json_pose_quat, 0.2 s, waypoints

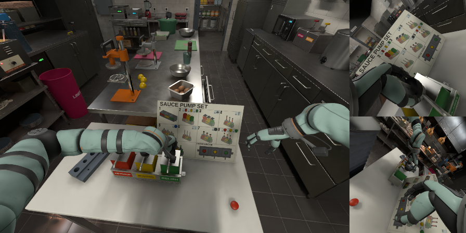R 416 -262 288, 0 0 -100, 26 97 0, 44, tips 12 11 105, 18 67 106, 3 67 106. L 442 64 190, -1 0 -100, -94 35 1, 40, tips 14 -14 104, 20 -66 105, 5 -66 105. Base. Head 6 41. Camera 86 8 720, 74 7 -67, 10 -100 0
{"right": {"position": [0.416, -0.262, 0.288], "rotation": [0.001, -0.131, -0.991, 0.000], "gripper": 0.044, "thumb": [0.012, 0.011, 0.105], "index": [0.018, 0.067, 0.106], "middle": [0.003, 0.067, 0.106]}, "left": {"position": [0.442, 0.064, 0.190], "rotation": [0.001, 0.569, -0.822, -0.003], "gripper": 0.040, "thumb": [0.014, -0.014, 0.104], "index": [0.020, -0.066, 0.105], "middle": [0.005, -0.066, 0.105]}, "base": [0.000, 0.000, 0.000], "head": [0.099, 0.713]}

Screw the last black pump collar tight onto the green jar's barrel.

{"right": {"position": [0.416, -0.262, 0.287]}, "left": {"position": [0.441, 0.064, 0.189], "rotation": [0.005, 0.365, -0.931, -0.006], "gripper": 0.025, "thumb": [0.013, -0.019, 0.104], "index": [0.020, -0.064, 0.105], "middle": [0.005, -0.063, 0.105]}, "head": [0.099, 0.714]}
